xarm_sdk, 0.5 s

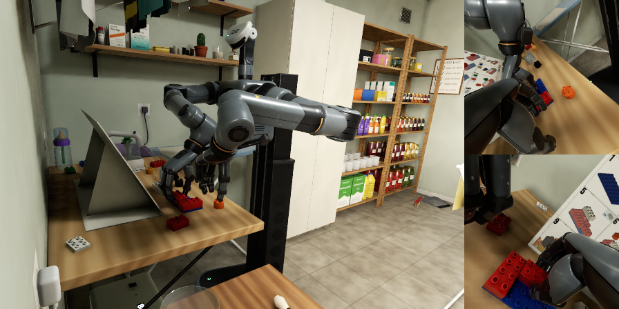R 385 319 35, 1 1 -100, 95 31 1, 25, tips 18 26 124, 25 68 125, 6 67 124, -14 43 57. L 314 458 89, 1 0 -100, -24 97 0, 43, tips 17 -17 124, 26 -76 125, 6 -76 125, -13 -41 67. Base. Camera 512 1094 347, -35 -91 -23, -94 35 5
right.set_servo_cartesian([385.2, 318.8, 35.3, 179.4, -0.4, 107.8])
right.set_gripper_position(224)
right.move_thumb(18.0, 25.7, 123.6)
right.move_index(25.4, 67.9, 124.6)
right.move_middle(5.6, 67.2, 124.2)
right.move_ring(-13.6, 42.9, 56.6)
left.set_servo_cartesian([314.2, 458.0, 88.8, -179.8, 0.4, -166.1])
left.set_gripper_position(382)
left.move_thumb(16.5, -16.5, 123.6)
left.move_index(26.2, -76.1, 124.6)
left.move_middle(5.6, -76.2, 124.7)
left.move_ring(-13.1, -40.5, 66.5)
base.move(0.0, 0.0, 0.0)

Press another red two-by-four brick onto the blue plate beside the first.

right.set_servo_cartesian([384.4, 319.4, 30.6, 179.5, -0.5, 107.8])
right.set_gripper_position(92)
right.move_thumb(22.3, 58.9, 111.5)
right.move_index(24.4, 51.0, 119.5)
right.move_middle(5.6, 51.1, 117.4)
right.move_ring(-13.5, 43.0, 56.7)
left.set_servo_cartesian([314.1, 457.8, 88.8, -179.9, 0.4, -166.1])
left.move_thumb(16.5, -16.0, 123.6)
left.move_index(26.4, -75.6, 124.5)
left.move_middle(5.6, -76.0, 124.7)
left.move_ring(-13.3, -40.5, 66.6)
